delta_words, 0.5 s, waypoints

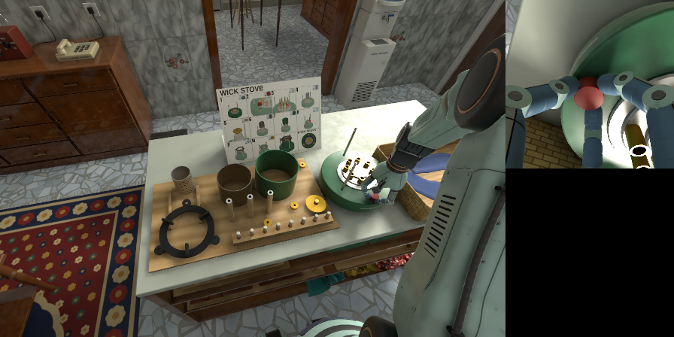R 410 636 416, 0 100 -1, -21 1 98, 23, tips 0 -20 146, 17 7 146, -15 13 146. Base. Head -12 50. Camera 1534, 0 77 64, 100 0 0

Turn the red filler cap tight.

R right 0 cw 41 close 14t500501499i498499499m502500499 B500499500
